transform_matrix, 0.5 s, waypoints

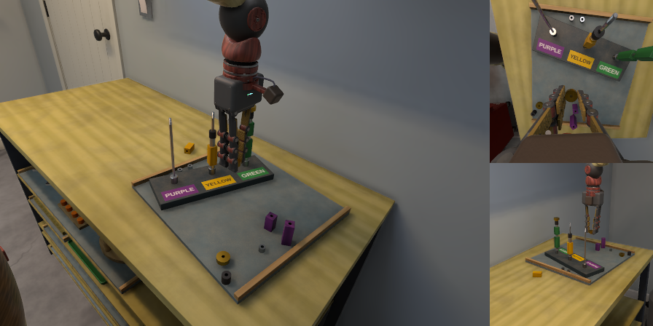R 573 -272 159, 1 0 -100, 99 -14 1, 26. Base. Camera 107 -547 496, 74 40 -54, 51 -85 8
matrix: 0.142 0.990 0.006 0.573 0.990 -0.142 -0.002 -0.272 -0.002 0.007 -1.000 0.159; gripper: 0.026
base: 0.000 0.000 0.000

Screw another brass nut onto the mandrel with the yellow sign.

matrix: -0.224 0.975 0.002 0.612 0.975 0.224 0.005 -0.202 0.004 0.003 -1.000 0.239; gripper: 0.021
